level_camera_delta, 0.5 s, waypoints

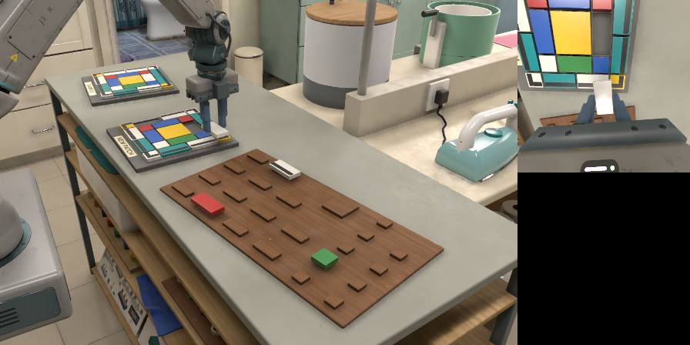R -104 491 1059, 0 100 0, 80 0 60, 31. Base. Camera 561, 0 51 86, 100 0 0

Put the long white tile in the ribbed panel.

R446516581500511500469 B500500500
